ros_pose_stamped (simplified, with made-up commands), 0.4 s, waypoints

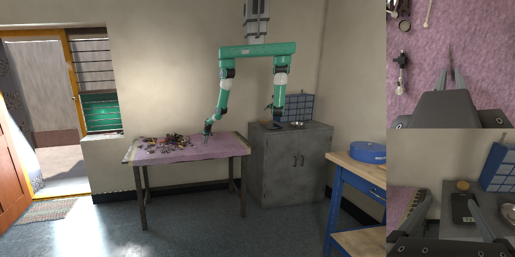R 364 -236 326, 91 9 -41, 10 -100 0, 80. L 298 392 27, 29 19 -94, 54 -84 0, 17. Base. Camera -1566 351 714, 96 8 -28, 7 -100 -5
right_pose: {position: {x: 0.3643, y: -0.2357, z: 0.3257}, orientation: {x: -0.838, y: -0.040, z: -0.543, w: 0.028}}
right_gripper: {position: 0.0798}
left_pose: {position: {x: 0.2975, y: 0.3925, z: 0.0270}, orientation: {x: -0.945, y: -0.278, z: -0.166, w: 0.049}}
left_gripper: {position: 0.0173}
base: {forward: 0.0000, left: 0.0000, turn_left: 0.000}

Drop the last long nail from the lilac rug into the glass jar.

right_pose: {position: {x: 0.3644, y: -0.2357, z: 0.3256}, orientation: {x: -0.839, y: -0.040, z: -0.543, w: 0.028}}
left_pose: {position: {x: 0.2962, y: 0.3915, z: 0.0084}, orientation: {x: -0.946, y: -0.278, z: -0.158, w: 0.048}}
base: {forward: 0.0000, left: -0.0001, turn_left: 0.000}
